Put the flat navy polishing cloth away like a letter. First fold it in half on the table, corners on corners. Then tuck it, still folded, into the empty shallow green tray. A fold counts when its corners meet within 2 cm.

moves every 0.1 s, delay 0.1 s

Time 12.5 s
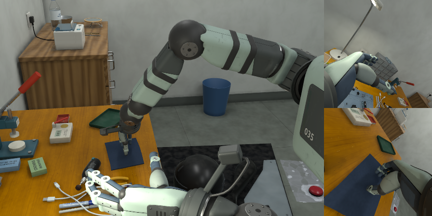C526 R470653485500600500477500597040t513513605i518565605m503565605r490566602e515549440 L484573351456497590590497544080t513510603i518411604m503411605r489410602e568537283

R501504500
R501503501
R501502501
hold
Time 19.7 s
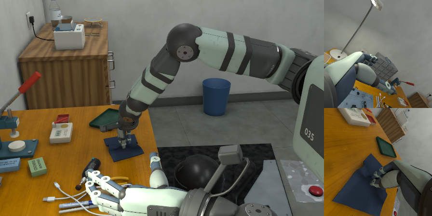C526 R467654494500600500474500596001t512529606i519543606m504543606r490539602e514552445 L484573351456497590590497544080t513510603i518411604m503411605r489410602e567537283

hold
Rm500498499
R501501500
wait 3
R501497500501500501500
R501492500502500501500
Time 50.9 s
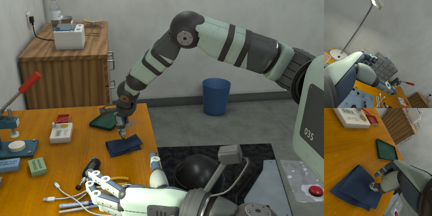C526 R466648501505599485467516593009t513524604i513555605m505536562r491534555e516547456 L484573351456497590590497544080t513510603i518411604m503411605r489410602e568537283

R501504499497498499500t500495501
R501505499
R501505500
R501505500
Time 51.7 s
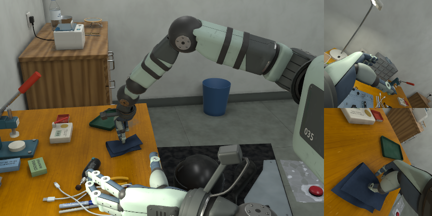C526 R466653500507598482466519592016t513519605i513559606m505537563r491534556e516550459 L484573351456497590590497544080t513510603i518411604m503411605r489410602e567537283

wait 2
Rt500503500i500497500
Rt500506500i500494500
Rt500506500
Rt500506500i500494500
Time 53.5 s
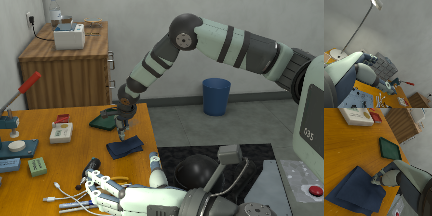C526 R466650500506599484466517592000t512535606i514543606m505537562r491534555e516548457 L484573351456497590590497544080t513510603i518411604m503411605r489410602e567537283

R502488498502500501500m500500497e501494491
R501493499t501504499i500496499m500500499
Rt502506498i501495498
Rt501506498i501494498r500500499
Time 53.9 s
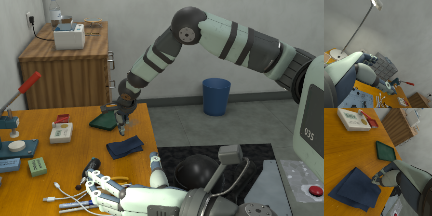C526 R466645499505599487465514593000t512535605i514544605m505537559r491534553e517544454 L484573351456497590590497544080t513510603i518411604m503411605r489410602e567537283

Rt501505498i501494498
Rt501506498i501494498m500500499
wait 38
R501501500500499500500t501505498i501495498
R501503500t501498499i500502500m500500501r500500501
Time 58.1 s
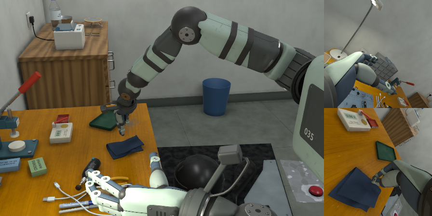C526 R466645499505599487465514593000t512535605i514544605m505537558r491534552e517544454 L484573351456497590590497544080t513510603i518411604m503411605r489410602e567537283

R501504500500498500500t501489500i499512501m500500503r500500503
R501505500500497500500t501484500i499516500m500500504r500500504
R501505500
R501505500500498501500
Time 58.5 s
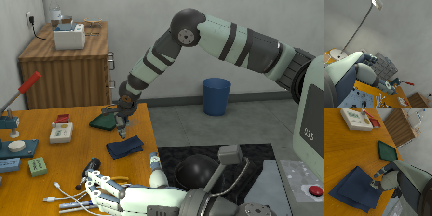C526 R466647499506599487462514591009t513524605i513555606m505537561r491534555e517545454 L484573351456497590590497544080t513510603i518411604m503411605r489410602e567537283

R501506500501497501500i499503500
R501506500501497500500
R500506500500498500500
R500505500500498500500
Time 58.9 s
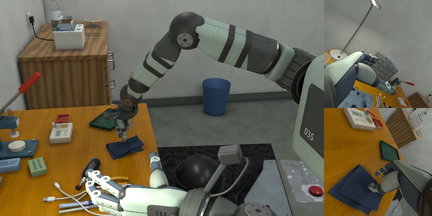C526 R466650499506599488459513590017t513519605i513560606m505537562r491534556e516547454 L484573351456497590590497544080t513510603i518411604m503411605r489410602e567537283

R501505500
R501505500
R501505500
R501505500
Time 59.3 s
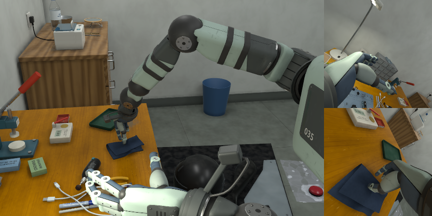C526 R466653499506599488457513590017t513519605i513560606m505537562r491534556e515549455 L484573351456497590590497544080t513510603i518411604m503411605r489410602e567537283

R501503500
R501502500
hold
hold
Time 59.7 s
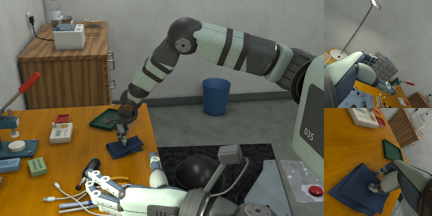C526 R466654499506599488458513590017t513519605i512560606m505537562r491534556e515550455 L484573351456497590590497544080t513510603i518411604m503411605r489410602e567537283

R502500499t500503500i500497500
R502500498t500507500i500494500
R503500497
R503500497t500506500i501493500
R502500497t500505500i501493500
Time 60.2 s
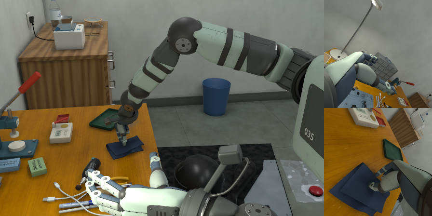C526 R467654498506599488457513590010t513524605i512556606m505537562r491534556e515550454 L484573351456497590590497544080t513510603i518411604m503411605r489410602e567537283

R502500498t500505500i501494500
R502499498t500505500i501493500
R502499498t500505500i501493500
R502500497t500506500i501493499
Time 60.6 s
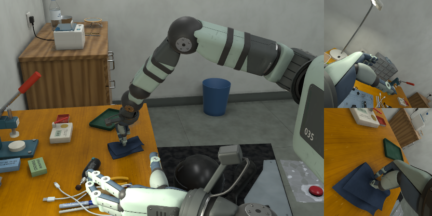C526 R467654497506599488458513590001t513529605i514549606m505537562r491534556e515549454 L484573351456497590590497544080t513510603i518411604m503411605r489410602e567537283

R502500497t500506499i501492498
Rt500508500i501492498
R502500498t500505498i500494498
Rt500509497i501490497m500500498r500500498
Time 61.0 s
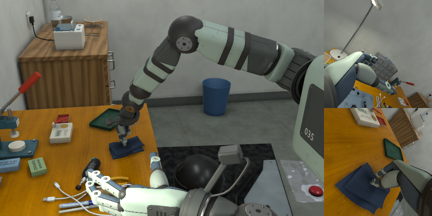C526 R468654496506599489458513590000t513531606i514547606m505537562r491534556e515549453 L484573351456497590590497544080t513510603i518411604m503411605r489410602e567537283

Rt501510497m500500497
Rr500500497
Rm500500497
Rr500500498
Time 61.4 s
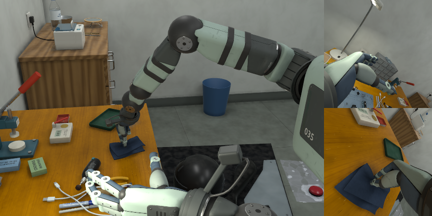C526 R468654496506599488458513590000t512530606i514545606m505537560r491534554e515549453 L484573351456497590590497544080t513510603i518411604m503411605r489410602e567537283

Rr500500498
hold
R501498500
R501495500501500501500
R501489500
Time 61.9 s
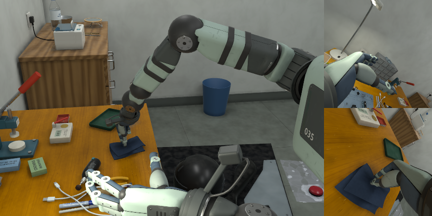C526 R468653496506599488458513590000t512531606i514546606m505537558r491534551e515548453 L484573351456497590590497544080t513510603i518411604m503411605r489410602e567537283

R500484500502501502500
R500481502504502502500
R500479503506502502500
R499477506508503503500
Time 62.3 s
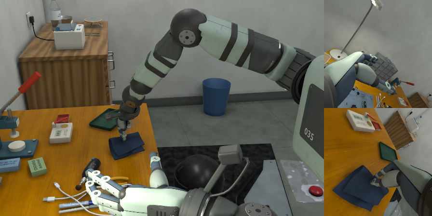C526 R467647496503600493459508591000t512531606i514546606m505537558r491534551e517544451 L484573351456497590590497544080t513510603i518411604m503411605r489410602e567537283

R497477508509505504500
R496478509510505504500
R497479510510504504500
R497482510510503504500
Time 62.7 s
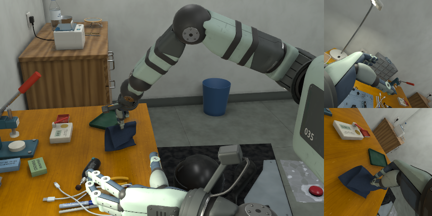C526 R466637500498600507464493593000t512531606i514546606m505537558r491534551e518541445 L484573351456497590590497544080t513510603i518411604m503411605r489410602e567537283

R497485510509501504500
R498491508507500503500
R499495506505500502500
hold
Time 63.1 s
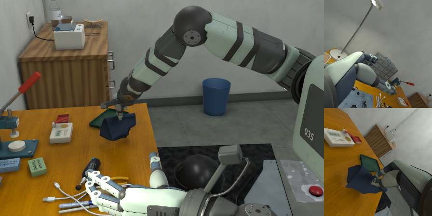C526 R464632504493598519467480592000t512531606i514546606m505537558r491534551e518541441 L484573351456497590590497544080t513510603i518411604m503411605r489410602e567537283

hold
hold
hold
hold
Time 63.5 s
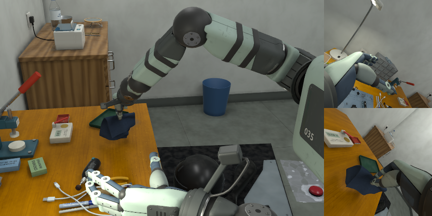C526 R464632505493598520467479592000t512531606i514546606m505537558r491534551e518542441 L484573351456497590590497544080t513510603i518411604m503411605r489410602e567537283

hold
hold
hold
hold
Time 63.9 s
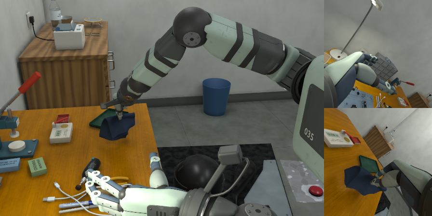C526 R464632505493598520467479592000t512531606i514546606m505537558r491534551e518542441 L484573351456497590590497544080t513510603i518411604m503411605r489410602e567537283

hold
hold
hold
hold
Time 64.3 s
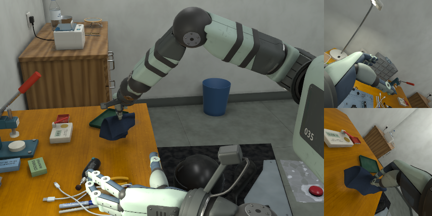C526 R464632505493598520467479592000t512531606i514546606m505537558r491534551e518542441 L484573351456497590590497544080t513510603i518411604m503411605r489410602e567537283

hold
hold
hold
hold
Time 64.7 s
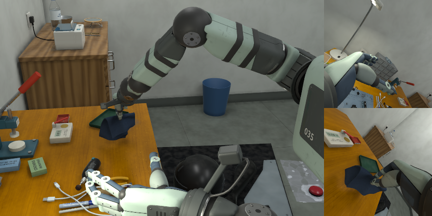C526 R464632505493598520467479592000t512531606i514546606m505537558r491534551e518542441 L484573351456497590590497544080t513510603i518411604m503411605r489410602e567537283

hold
R501502499501501501500
R501506498503502501500
R502512495505503502500
R503515491506504502500
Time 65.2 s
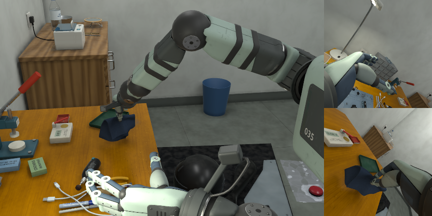C526 R464634504492597523469476592000t512531606i514546606m505537558r491534551e517544440 L484573351456497590590497544080t513510603i518411604m503411605r489410602e567537283

R505514486506503502500
R507512483505501502500
R508510480503500501500
R507509479502500501500
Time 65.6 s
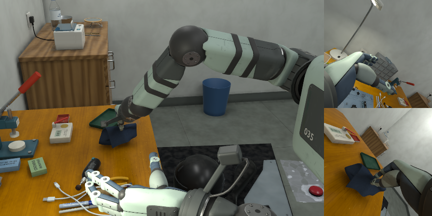C526 R466640498491595531473468591000t512531606i514546606m505537558r491534551e516551433 L484573351456497590590497544080t513510603i518411604m503411605r489410602e567537283

R507509479502500501500e502510481
R508510480
R508510479
R508510479
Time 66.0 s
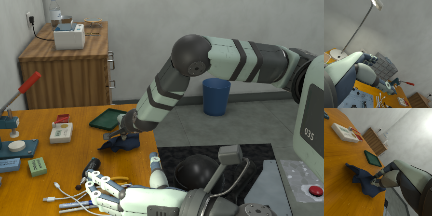C526 R469644489490594533473466590000t512531606i514546606m505537558r491534551e516554426 L484573351456497590590497544080t513510603i518411604m503411605r489410602e567537283

R507509481
R506508484e499505499
R504508488
R503508491
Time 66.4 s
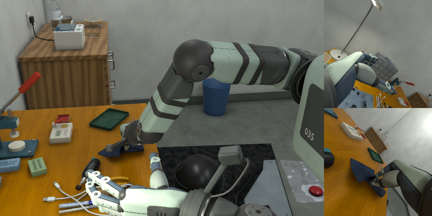C526 R471648481490594533473466590000t512531606i514546606m505537558r491534551e517556422 L484573351456497590590497544080t513510603i518411604m503411605r489410602e567537283

R504508491
R504507491e499506500
R503506494e498505503
R502504497e497504506
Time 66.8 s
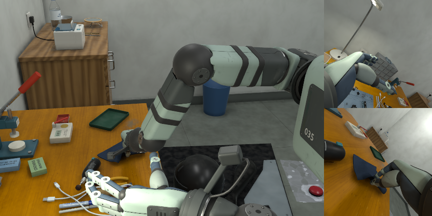C526 R472651477490594533473466590000t512531606i514546606m505537558r491534551e517558421 L484573351456497590590497544080t513510603i518411604m503411605r489410602e567537283

Re499502502
hold
hold
hold
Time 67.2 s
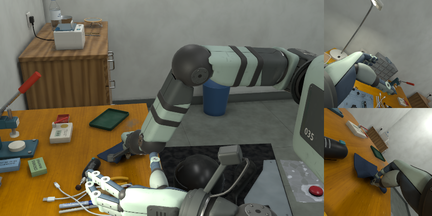C526 R472652476490594533473466590000t512531606i514546606m505537558r491534551e517558422 L484573351456497590590497544080t513510603i518411604m503411605r489410602e567537283

hold
hold
hold
R500499501
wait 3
Rt501508497i501493498
Rt501500499i500501500m500500502r500500502
Rt501491499i499511500m500500504r500500504
Rt501489498i499514499m500500505
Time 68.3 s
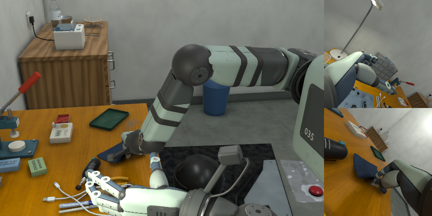C526 R472652476490594533473466590000t512529606i514545606m505537559r491534552e517558422 L484573351456497590590497544080t513510603i518411604m503411605r489410602e567537283

Rt501489498i499515498m500500503r500500503
Rt500494499i499508499
Ri500503500
hold
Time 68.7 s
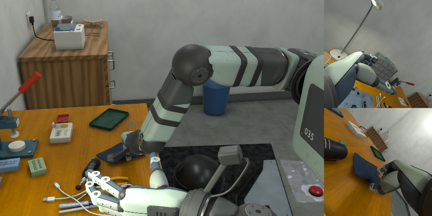C526 R472652476490594533473466590017t513519604i513560605m505537562r491534556e517558422 L484573351456497590590497544080t513510603i518411604m503411605r489410602e567537283

R501499501
R501497500
R501494500498500499500
R502490499497500499500
R502486501495500499500
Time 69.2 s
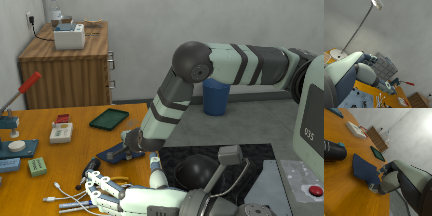C526 R472650476491594531473467590017t513519604i513560605m505537562r491534556e517557423 L484573351456497590590497544080t513510603i518411604m503411605r489410602e567537283

R500483503492500498500
R499482505490500497500
R500484507489500496500
R500488507490500496500
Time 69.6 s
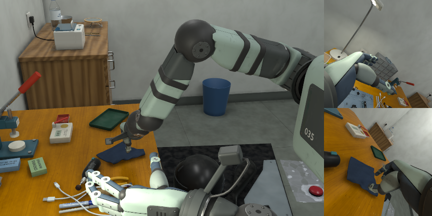C526 R472643477494598520472479594017t513519604i513560605m505537562r491534556e518546428 L484573351456497590590497544080t513510603i518411604m503411605r489410602e567537283

R499492505492500498500
R500495503495500499500
hold
hold
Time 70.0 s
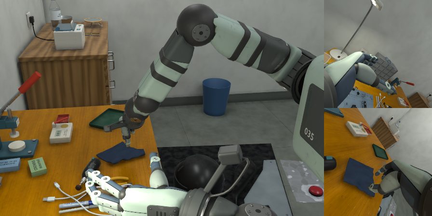C526 R472640478497599510471490595017t513519604i513560605m505537562r491534556e520539434 L484573351456497590590497544080t513510603i518411604m503411605r489410602e567537283

hold
R498503505499496499500t500496500i500504500
R496507509498492499500t500495500i500505500
R494510514497487498500
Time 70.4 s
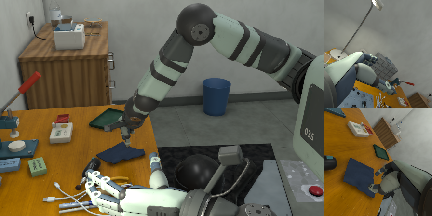C526 R471641479497600509468491594019t512517604i513561605m505537562r491534556e519539435 L484573351456497590590497544080t513510603i518411604m503411605r489410602e567537283

R493512517496483498500
R492513519496482498500i500501500
R493513518496483498500
R494513514497487498500
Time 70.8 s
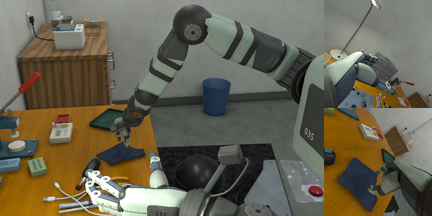C526 R468647486499600503446497584024t512514604i513565605m505537562r491534556e518541444 L484573351456497590590497544080t513510603i518411604m503411605r489410602e567537283

R496512509497491499500
R499510505498495500500
R501509502
R501506500
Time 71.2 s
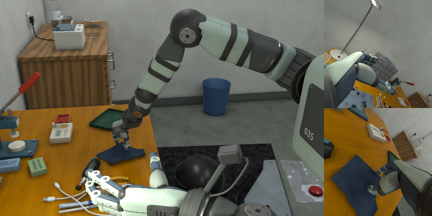C526 R466652489501600499436501577024t512514604i513565605m505537562r491534556e517545451 L484573351456497590590497544080t513510603i518411604m503411605r489410602e567537283

R500504499
R500503499
R501503500
Rt501499501
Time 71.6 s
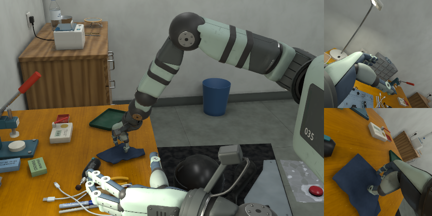C526 R466654489500600499436501577024t512514604i513565605m505537562r491534556e516546451 L485573351456497590590497544080t513510603i518411604m503411605r489410602e567537283

hold
hold
R501499500
R502496500
R504494502499498499500
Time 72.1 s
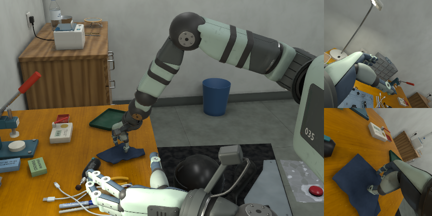C526 R466654489501600499436501577024t512514605i513565605m505537562r491534556e516546451 L484573351456497590590497544080t513510603i518411604m503411605r489410602e567537283

R506492505498496498500
R508495507498496498500
R508500506497496498500
R505504504498497498500
